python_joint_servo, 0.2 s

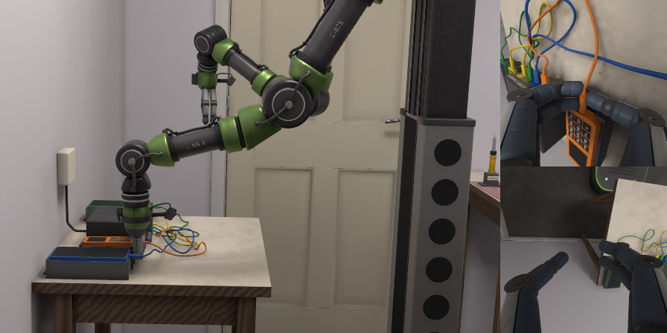R joints 29 9 113 -23 -101 -138, 442 -452 1083, -3 17 -99, -17 97 17, 40, tips 0 -29 145, 12 28 147, -12 28 147. L joints 0 23 52 0 -76 -93, 569 129 855, -6 -64 -76, 3 76 -64, 1, tips 0 10 127, 12 -8 130, -12 -9 130. Torso joints 788. Base. Camera 393 1846 1347, -4 -98 -17, -100 3 3
right.servo_j([0.512, 0.161, 1.970, -0.404, -1.759, -2.411])
right.gripper.move(0.040)
right.move_thumb(0.000, -0.029, 0.145)
right.move_index(0.012, 0.028, 0.147)
right.move_middle(-0.012, 0.028, 0.147)
left.servo_j([-0.003, 0.398, 0.902, 0.001, -1.328, -1.628])
left.gripper.move(0.001)
left.move_thumb(0.000, 0.010, 0.127)
left.move_index(0.012, -0.008, 0.130)
left.move_middle(-0.012, -0.009, 0.130)
torso.move(0.788)
base.move(0.000, 0.000, 0.000)

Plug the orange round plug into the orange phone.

right.servo_j([0.512, 0.161, 1.969, -0.405, -1.759, -2.411])
left.servo_j([-0.003, 0.401, 0.897, 0.001, -1.327, -1.629])
left.gripper.move(0.000)
left.move_thumb(0.000, -0.006, 0.115)
left.move_index(0.012, 0.007, 0.121)
left.move_middle(-0.012, 0.006, 0.121)
